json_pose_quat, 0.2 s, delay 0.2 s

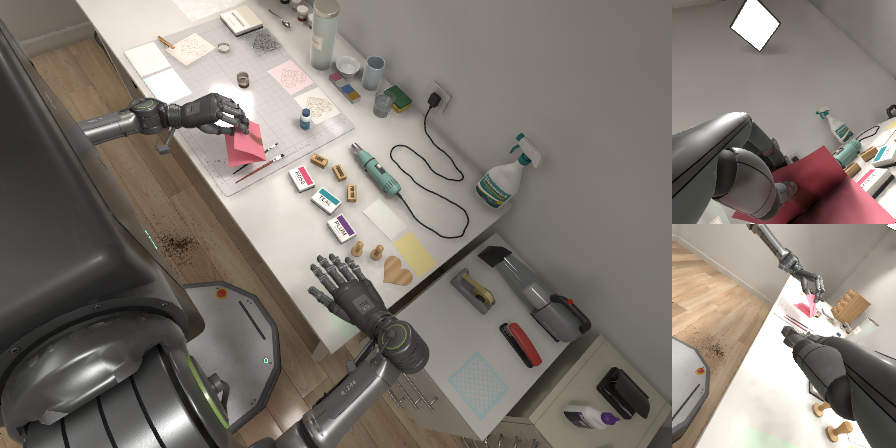R 384 -230 876, 2 14 -99, 11 98 14, 35, tips 66 124 88, 31 171 116, 5 182 121, -21 172 116, -48 146 102. L 464 335 900, 69 -36 -63, -52 35 -78, 0, tips 18 -49 146, 25 -65 148, 5 -64 148, -15 -61 145, -33 -64 130. Camera 172 -311 1752, 35 27 -90, 78 -61 12
{"right": {"position": [0.384, -0.230, 0.876], "rotation": [0.004, 0.054, 0.996, 0.068], "gripper": 0.035, "thumb": [0.066, 0.124, 0.088], "index": [0.031, 0.171, 0.116], "middle": [0.005, 0.182, 0.121], "ring": [-0.021, 0.172, 0.116], "little": [-0.048, 0.146, 0.102]}, "left": {"position": [0.464, 0.335, 0.900], "rotation": [0.235, -0.440, 0.787, -0.362], "gripper": 0.000, "thumb": [0.018, -0.049, 0.146], "index": [0.025, -0.065, 0.148], "middle": [0.005, -0.064, 0.148], "ring": [-0.015, -0.061, 0.145], "little": [-0.033, -0.064, 0.130]}}

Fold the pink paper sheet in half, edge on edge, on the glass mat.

{"right": {"middle": [0.006, 0.182, 0.121]}, "left": {"position": [0.519, 0.411, 0.869], "rotation": [0.278, -0.520, 0.736, -0.333], "thumb": [0.019, -0.052, 0.145], "index": [0.024, -0.063, 0.148]}}
